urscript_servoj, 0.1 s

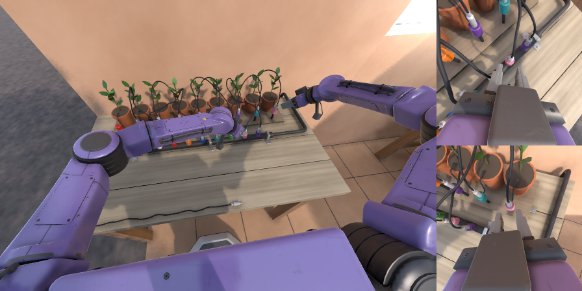R joints 123 53 26 73 -16 -37 -41, 664 -428 151, 56 30 -77, 47 -88 0, 30. L joints 85 3 79 74 -96 -49 40, 568 -179 110, 38 -51 -77, -81 -59 0, 30. Torso joints 773. Base. Camera 123 -12 658, 57 -9 -82, -15 -99 0
servoj([2.1493, 0.9316, 0.4559, 1.2776, -0.2753, -0.6426, -0.7105]) # right
rq_move(173) # right
servoj([1.4919, 0.0447, 1.3863, 1.2934, -1.6811, -0.8498, 0.7012]) # left
rq_move(173) # left
set_torso([0.773])
set_base([0.000, 0.000, 0.0000])

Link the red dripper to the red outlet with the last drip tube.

servoj([2.4066, 0.9408, 0.2862, 1.4265, -0.4119, -0.7432, -0.5788]) # right
servoj([1.5696, 0.1318, 1.3873, 1.4225, -1.5410, -0.9966, 0.6825]) # left
set_base([0.000, 0.000, -0.0002])
